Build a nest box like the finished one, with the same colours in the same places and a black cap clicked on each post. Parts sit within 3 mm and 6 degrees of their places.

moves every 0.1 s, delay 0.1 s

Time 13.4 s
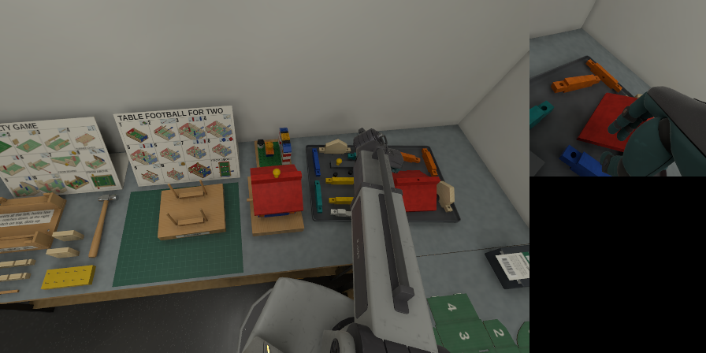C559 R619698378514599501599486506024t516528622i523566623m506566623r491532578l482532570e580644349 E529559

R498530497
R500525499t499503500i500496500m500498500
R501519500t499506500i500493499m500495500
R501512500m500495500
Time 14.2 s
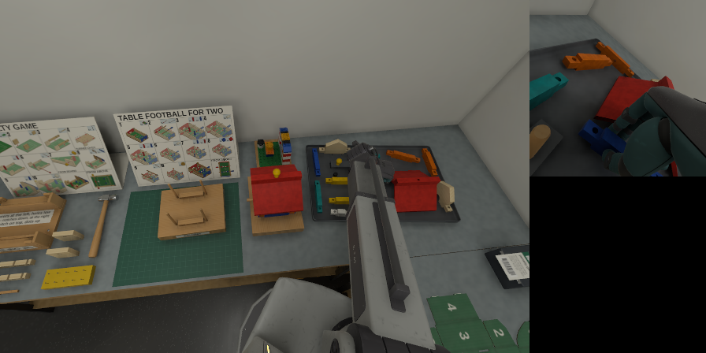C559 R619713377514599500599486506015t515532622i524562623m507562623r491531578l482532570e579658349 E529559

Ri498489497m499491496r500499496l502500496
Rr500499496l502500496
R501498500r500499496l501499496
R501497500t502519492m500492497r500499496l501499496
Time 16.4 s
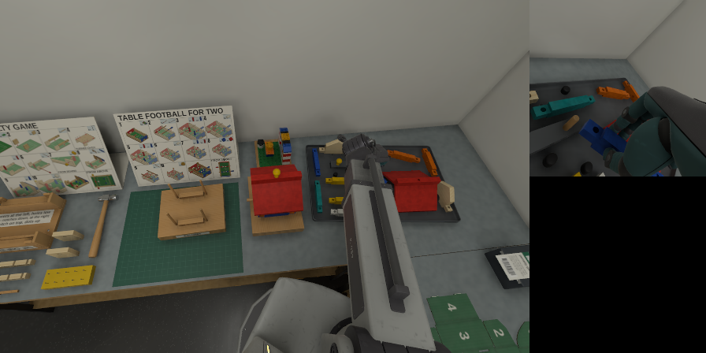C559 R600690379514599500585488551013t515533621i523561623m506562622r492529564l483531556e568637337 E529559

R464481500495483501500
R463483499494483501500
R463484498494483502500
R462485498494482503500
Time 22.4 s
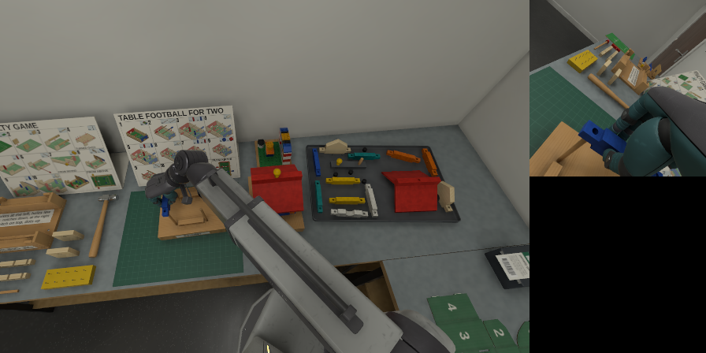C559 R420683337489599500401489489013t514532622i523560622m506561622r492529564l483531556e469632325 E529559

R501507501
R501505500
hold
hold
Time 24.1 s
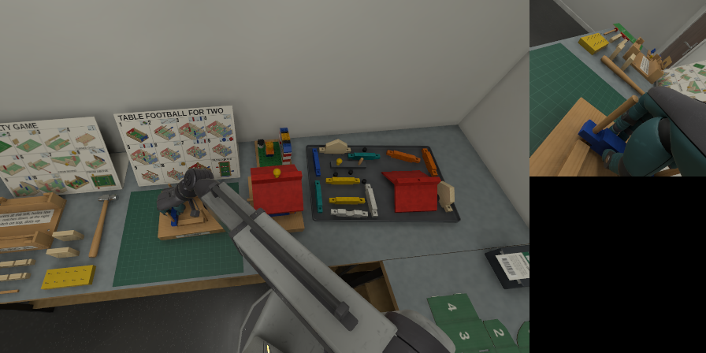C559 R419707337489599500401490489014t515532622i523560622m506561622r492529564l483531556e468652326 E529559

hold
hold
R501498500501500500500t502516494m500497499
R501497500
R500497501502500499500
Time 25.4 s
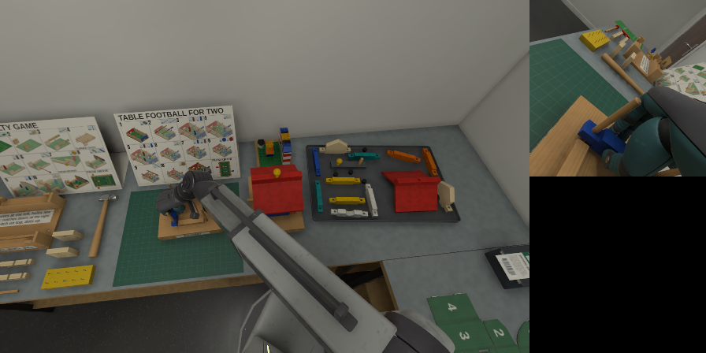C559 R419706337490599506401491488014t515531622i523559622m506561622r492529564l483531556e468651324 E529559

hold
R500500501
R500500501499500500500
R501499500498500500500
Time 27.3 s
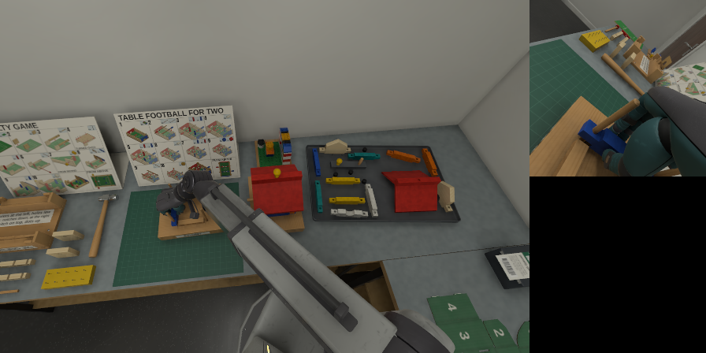C559 R420706337490599505401491488014t515532622i523559622m506561622r492529564l483531556e468651324 E529559

Rt501516494
hold
R500499500499500500500
R500500499
R500501500499501501500
R500501500
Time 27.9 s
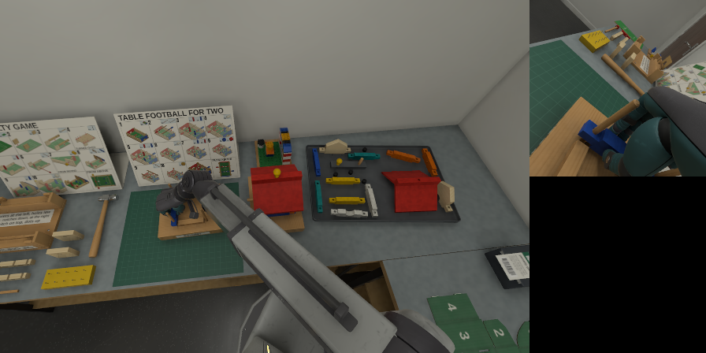C559 R419706337491599504401491488014t515532622i523559622m506561622r492529564l483531556e468651324 E529559

R501501500500500500500
hold
R500501500501500500500
R500501501503500501500
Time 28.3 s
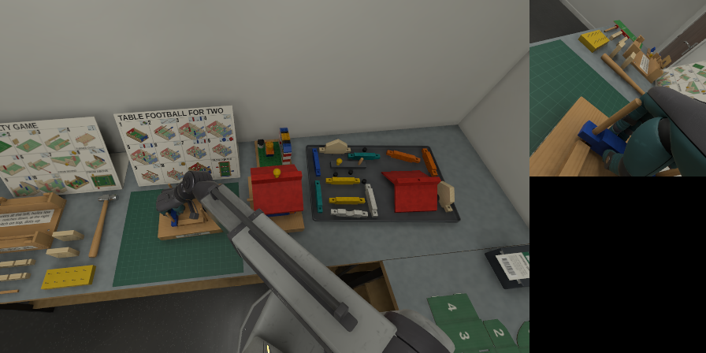C559 R419706337490599504401491489014t514531622i523559622m506561622r492529564l483531556e468651324 E529559

hold
R501501500
hold
R501501500
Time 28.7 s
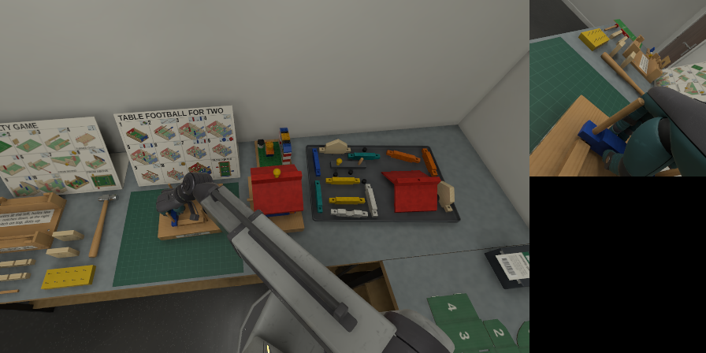C559 R419707337490599506401490489014t514531622i523559622m506561622r492529564l483531556e468652323 E529559

Rt502517494
hold
hold
R501498501499500500500
R501497501498500500500
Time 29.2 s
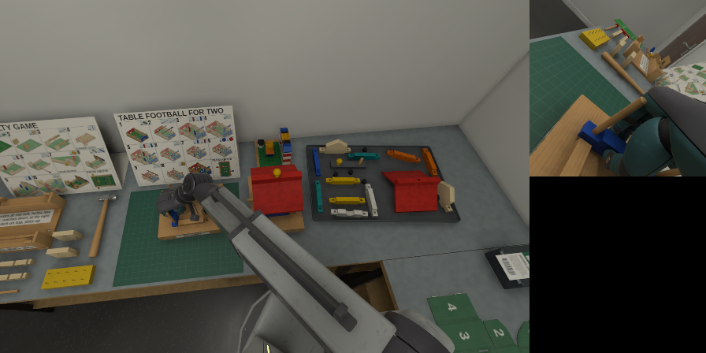C559 R419707337490599506401490489014t514531622i523559622m506561622r492529564l483531556e468652323 E529559

R501496501497500500500
R502496501
R502497500499500500500
R501498500
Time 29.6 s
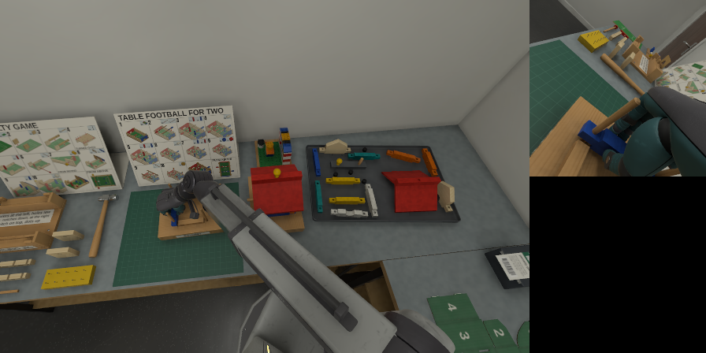C559 R419706337490599503401490489014t514532622i523559622m506561622r492529564l483531556e468651324 E529559

hold
hold
R501499501499500500500
hold
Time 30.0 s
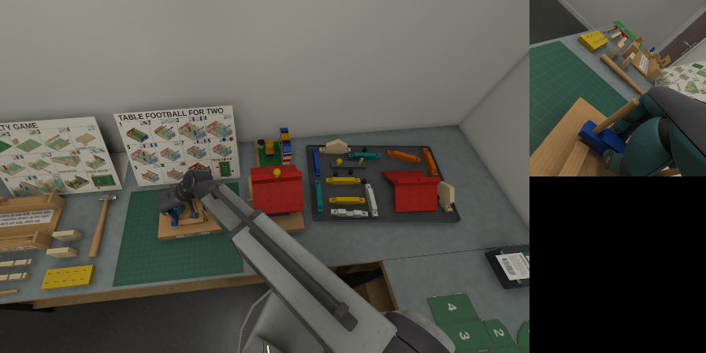C559 R419706337490599503401490490014t514532622i523559622m506561622r492529564l483531556e468651324 E529559

R501500500
R501501500
R501501500
hold
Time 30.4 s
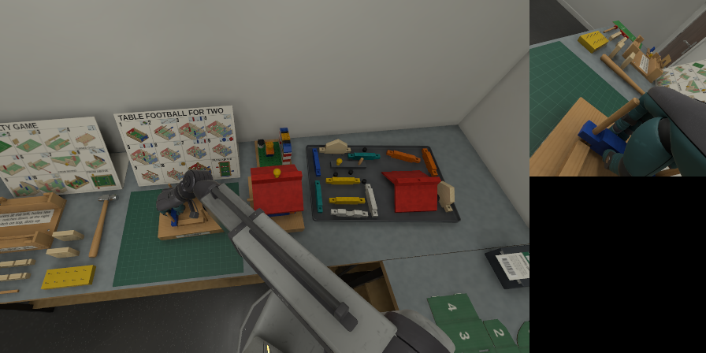C559 R419706337490599502401490490014t514532622i523559622m506561622r492529564l483531556e468651325 E529559

R501501500501500500500
R501501500503500500500
hold
R501500500
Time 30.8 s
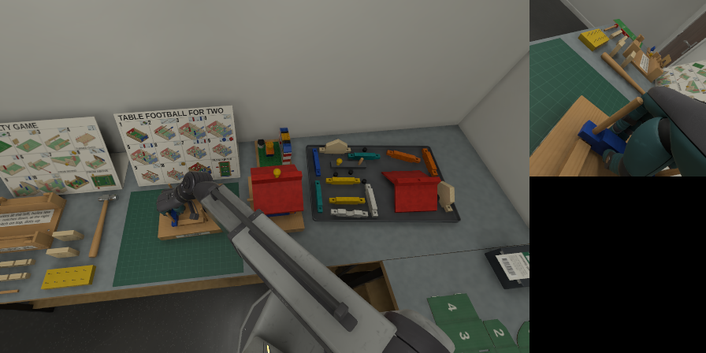C559 R419707337490599505401491490014t514532622i523559622m506561622r492529564l483531556e468652324 E529559

hold
R501501500
hold
hold
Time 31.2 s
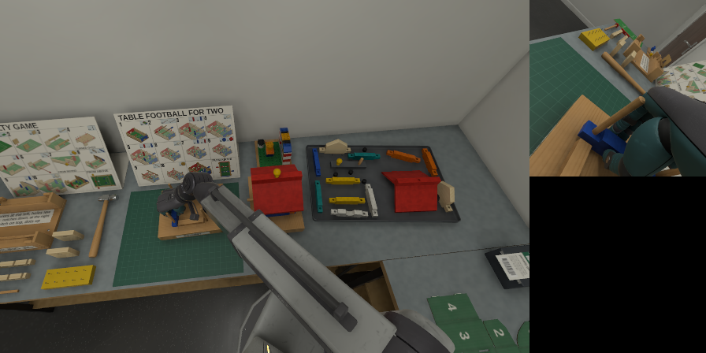C559 R419707337490599505401491490014t514532622i523559622m506561622r492529564l483531556e468652323 E529559

hold
R501497501
R501496501499500500500
R501496501498500500500
R501496501498500500500
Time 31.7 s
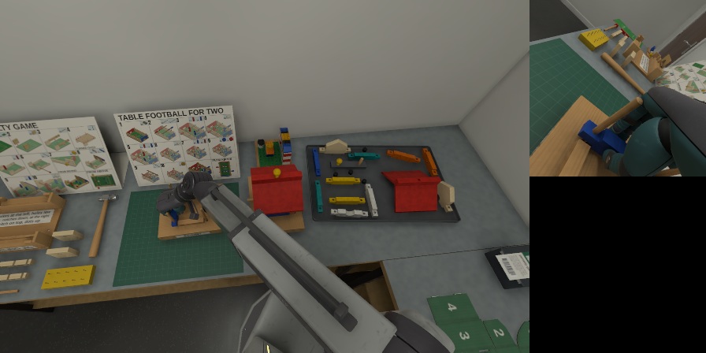C559 R419706337490599504401491490014t514532622i523559622m506561622r492529564l483531556e468651324 E529559

hold
hold
hold
R501499499501500500500
R501499498502500500500
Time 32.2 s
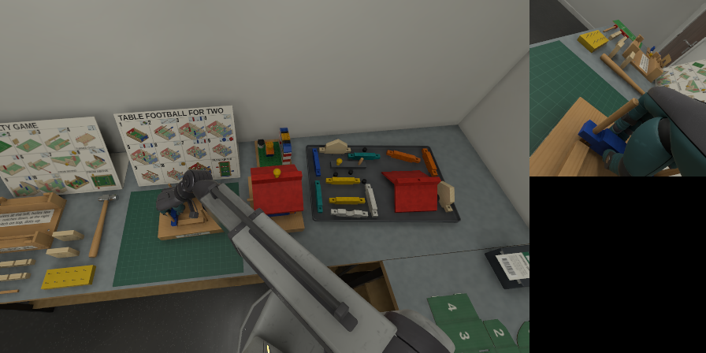C559 R419706337491600503401491490014t514532622i523559622m506561622r492529564l483531556e468651325 E529559

hold
R501501499
hold
hold
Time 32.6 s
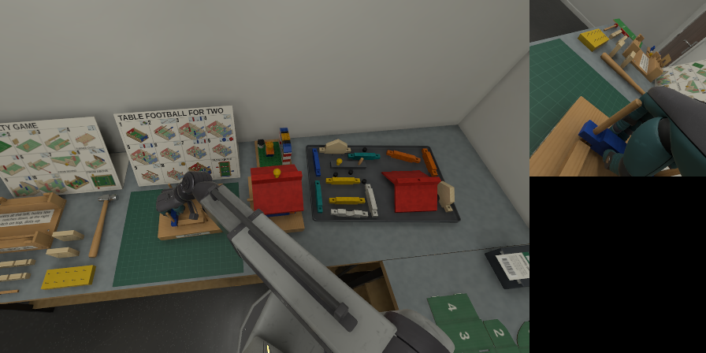C559 R419706337491599504401491490014t514532622i523559622m506561622r492529564l483531556e468651323 E529559

R501500500501499501500
R501500501502499501500
R501500501
hold
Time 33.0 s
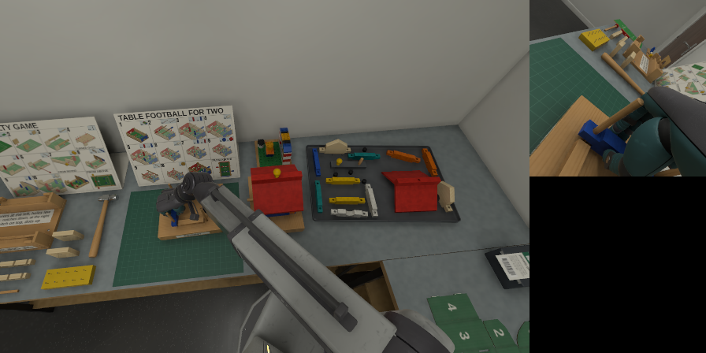C559 R419706337490599506401491489014t514532622i523559622m506561622r492529564l483531556e468651323 E529559

R501501500
hold
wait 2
R501498500
R502497501
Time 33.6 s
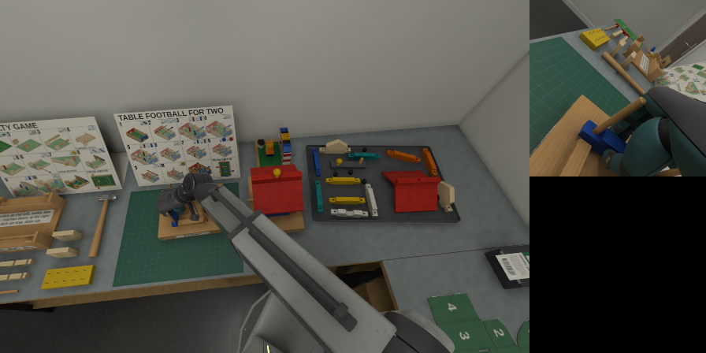C559 R419707337490599506401491489014t514532622i523559622m506561622r492529564l483531556e468652323 E529559

R502496501
R502496500499500500500
R501497500
hold
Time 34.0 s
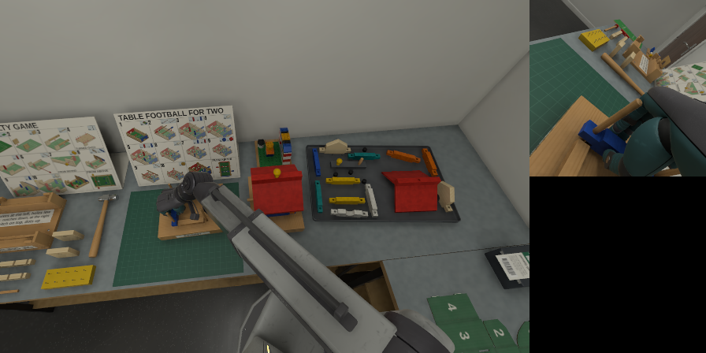C559 R420706337490599505401491489014t514532622i523560622m506561622r492529564l483531556e469651323 E529559

hold
R501499501499500500500
R501500501498501500500
hold
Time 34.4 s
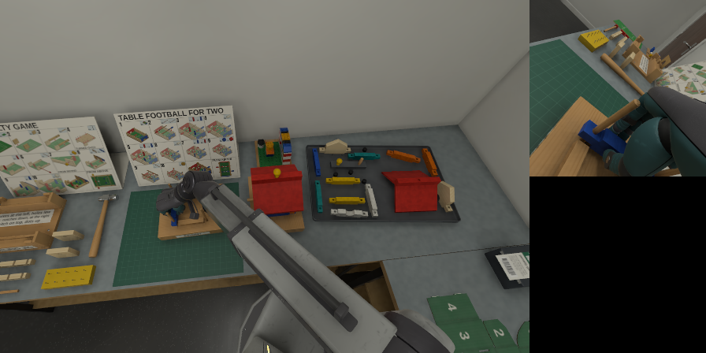C559 R420706337490599504401491490014t514532622i523560622m506561622r492529564l483531556e468651324 E529559

R502501501
hold
R501500500
R501500500501500500500
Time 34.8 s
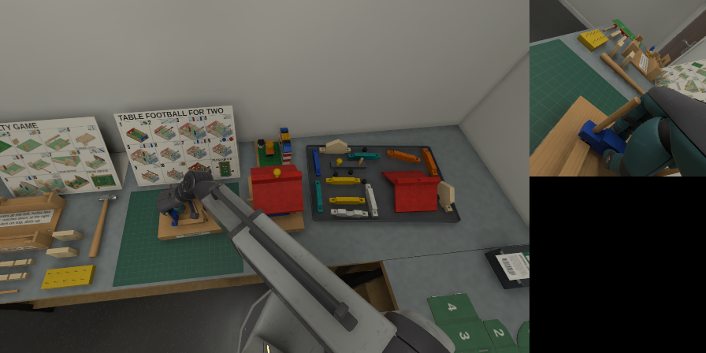C559 R420706337490599504401491490014t514532622i523560622m506561622r492529564l483531556e468651324 E529559

R501501500502500500500
hold
R501500500
hold
R501500500
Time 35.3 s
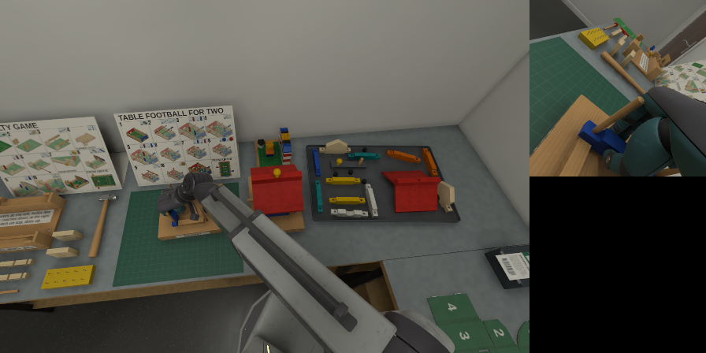C559 R420707337490599505401491490014t514532622i523560622m506561622r492529564l483531556e468652323 E529559

hold
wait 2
R501501501
R500503500
R500503500
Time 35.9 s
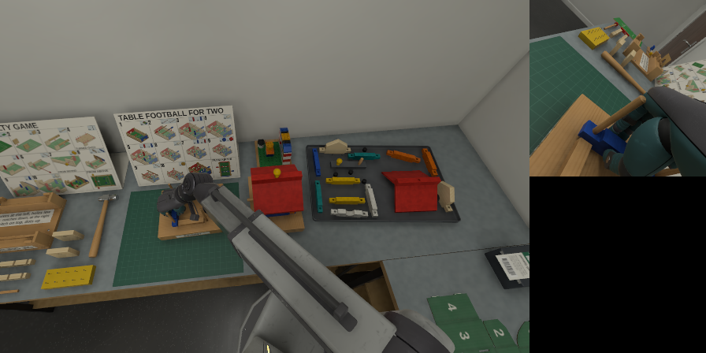C559 R420708337490599505401491490014t514532622i523560622m506561622r492529564l483531556e468652323 E529559

Rt502513496i499494498m500498499r500500499
Rt501504499i500498500m500499500
Rt500499500i500501500m500501500r499500500l499500500
Rr499500500l499500500
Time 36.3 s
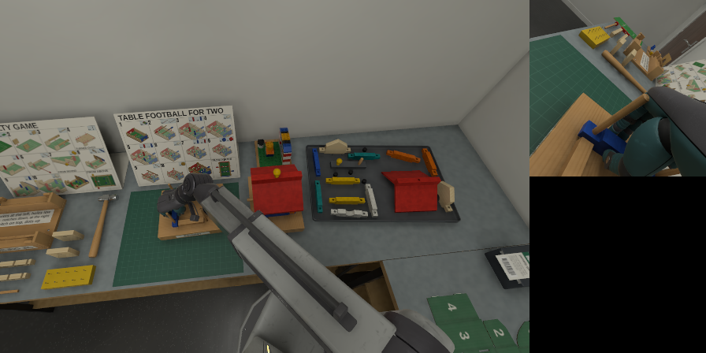C559 R419708337490599505401491490015t514531622i523560622m506562623r492529564l483531556e468653323 E529559

R501500500i500501500m500501500r500500499l501500500
Rt500500499i500501500m500502500r501500500l501500500
Rt500498499i500503500m500504500
Rt500496500i500506500m500505500r500500503l500500502
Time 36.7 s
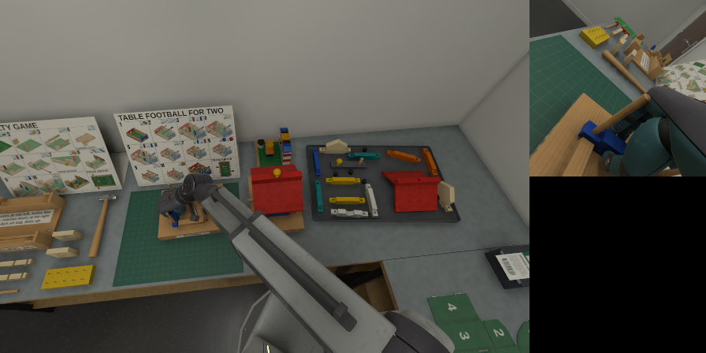C559 R419708337490599505401491490018t514529622i523562623m506563623r493529564l483531556e468653323 E529559

Rt501496500r499500503l500500509
Rt501499500r499501509l500500507
Rt501500500l500500508
Rl500502507
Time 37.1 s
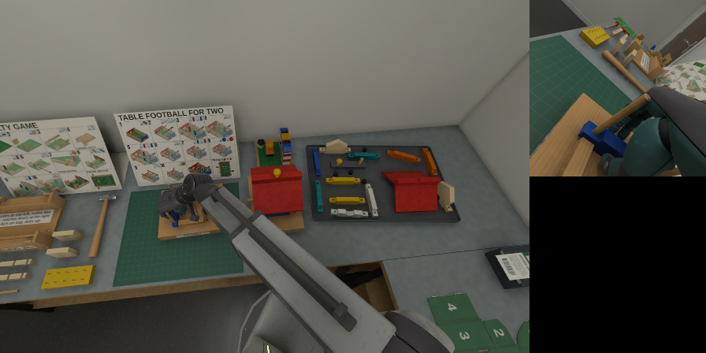C559 R419708337490599505401491490026t515526621i523567623m506568623r492529571l482530563e468653323 E529559

Ri501501500r500501503
Rr500501503l500502504
Rr499501503
R501498501t500498500i500503500m500503500l500501502
R501493501
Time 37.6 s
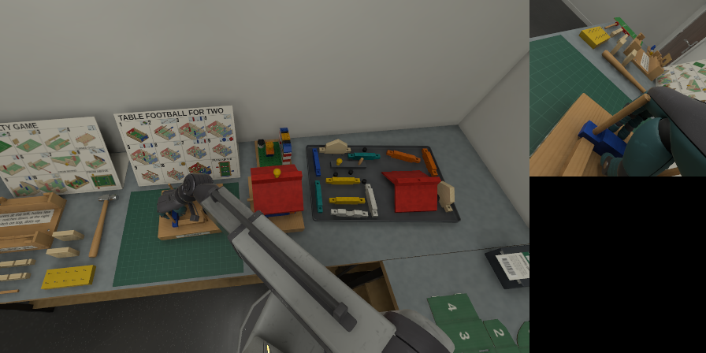C559 R419708337490599505401491490027t515526622i524568623m506568623r492531577l482532569e468653323 E529559

R501486500m500503500
R502474500l501500501
R502463500
R501456500
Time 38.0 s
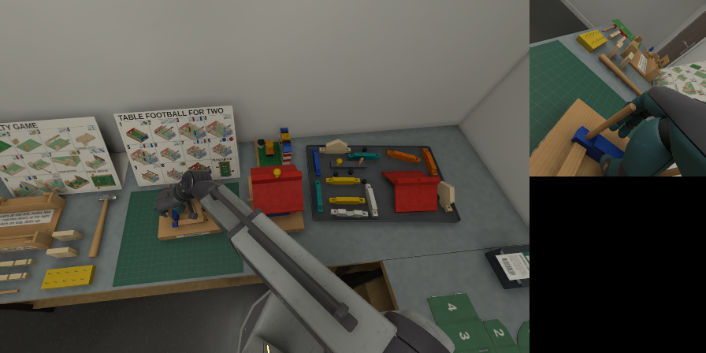C559 R419702337490599505401491490031t515525622i524571623m506571623r491531578l481533570e468648323 E529559

R501455501
R506462503
R512470507
R524478514
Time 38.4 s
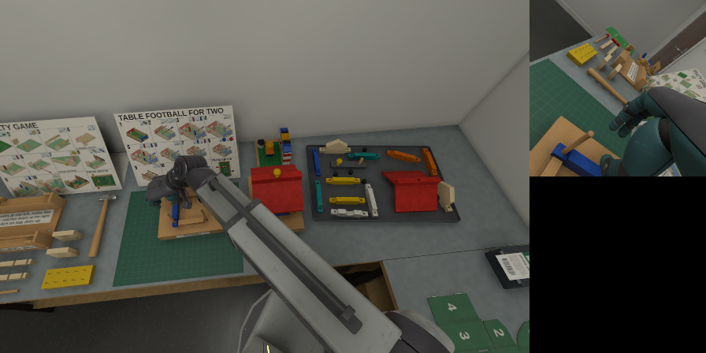C559 R420684337490599505401491490031t515525622i524571623m506571623r491531578l482532570e469632323 E529559

R536484520
R544488522499500499500
R548491523
R549494523499501499500
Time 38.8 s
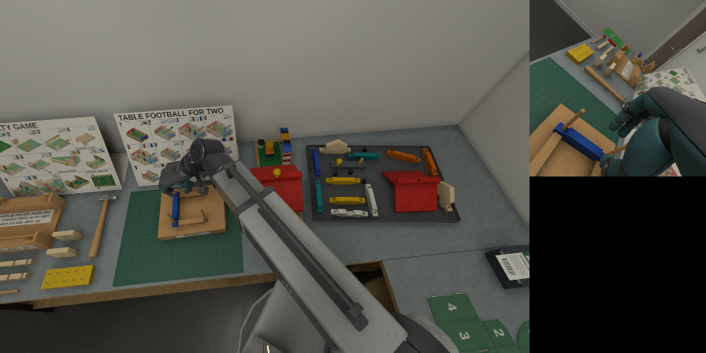C559 R434676345491599505401491490031t515525622i524571623m506571623r491531578l482532570e481626329 E529559

R550496522498501498500
R550497521
R550498521499501498500
R551498520499501498500
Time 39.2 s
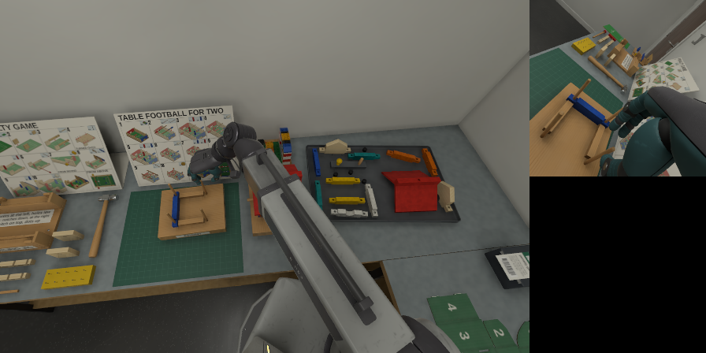C559 R456674354492600503401492491031t515525622i524571623m506571623r491531578l482532570e499624336 E529559

R551499519499501498500
R551500519499501498500
R552501519499500498500
R552502519499500498500
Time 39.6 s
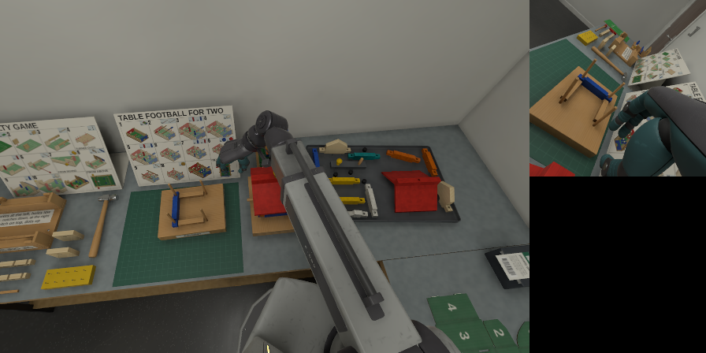C559 R478673362494600502400494493031t515525622i524571623m506571623r491531578l482532570e516623343 E529559

R551503519499501498500
R551504519499501498500
R551505519
R551507519500501498500
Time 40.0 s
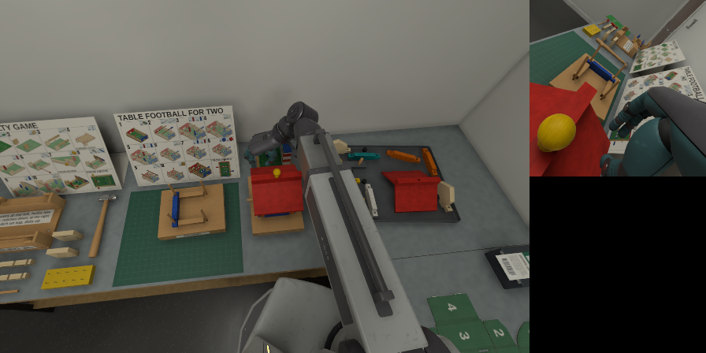C559 R500674370496600500400496494031t515525622i524571623m506571623r491531578l482532570e533623351 E529559

R551509520
R550511520
R549513521500501499500
R547516521500501498500
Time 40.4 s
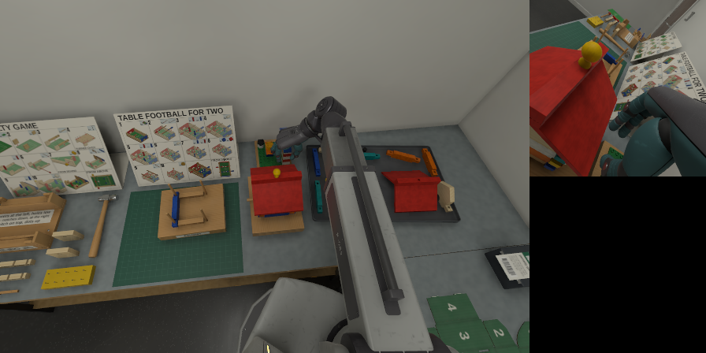C559 R522678379497600500400497495031t515525622i524571623m506571623r491531578l482532570e551626359 E529559

R545519521
R543523522
R541526523500501499500
R536531522
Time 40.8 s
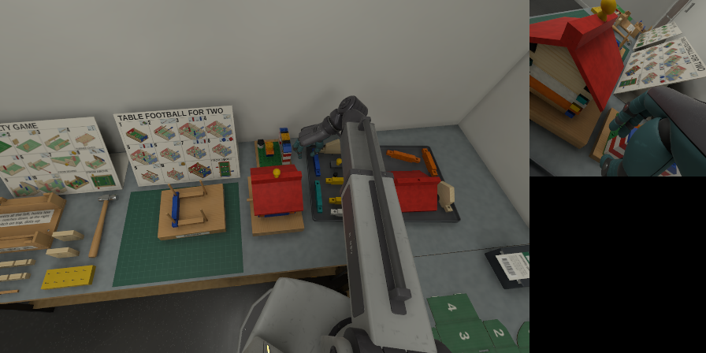C559 R544682383498600500400498495031t515525622i524571623m506571623r491531578l482532570e569629364 E529559

R531534520501501498500
R522533515
R514529510500500499500
R507521505
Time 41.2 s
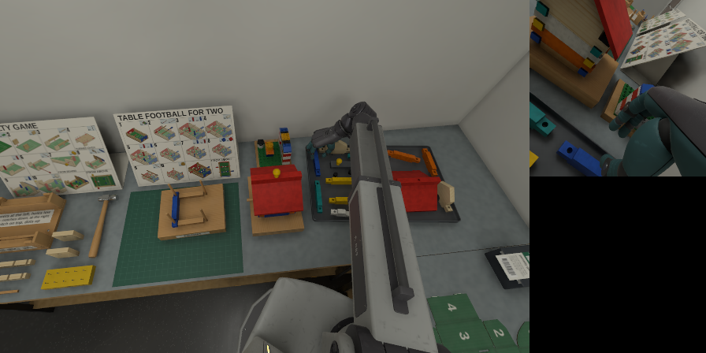C559 R557696392500600500400500496031t515525622i524571623m506571623r491531578l482532570e580641372 E529559

R503512502
R501505500
hold
hold
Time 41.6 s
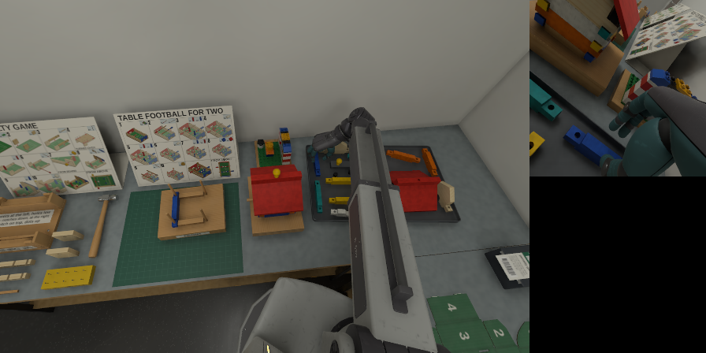C559 R558703393500600500400500496031t515525622i524571623m506571623r491531578l482532570e581647374 E529559

R501504501500501500500
R501510503
R501515503
R501517501t500501500m500499500
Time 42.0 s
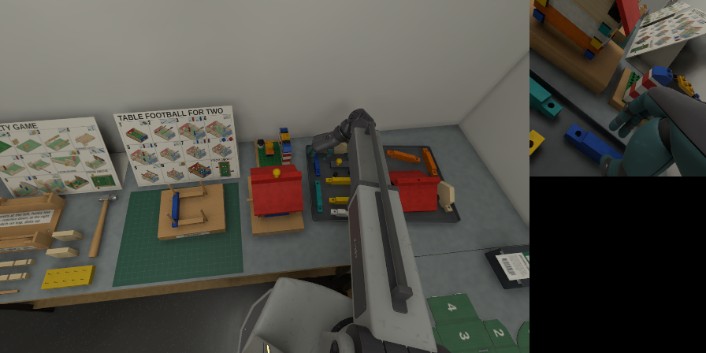C559 R558705394500600500400500497031t515525622i524571623m506571623r491531578l482532570e581649375 E529559

R501515500t500505500i500497500m500495500
R501510500t500508500i500493500m500492500
R501505500t500510500i500490500m500490500
Rt500503500i500491499m500495500
